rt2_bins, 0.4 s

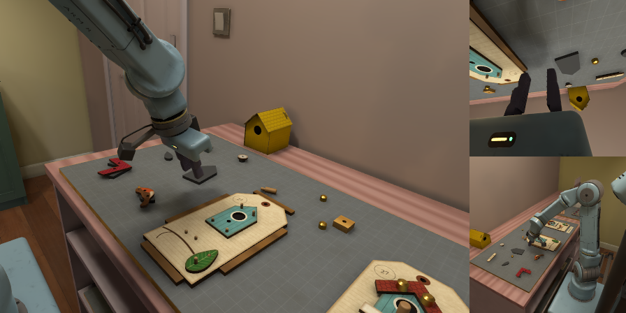R 440 -28 76, 33 0 -94, 0 100 0, 29. Base. Camera 132 -457 332, 65 64 -40, 72 -69 7

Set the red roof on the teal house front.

0 105 198 129 128 129 130 153 128 128 128
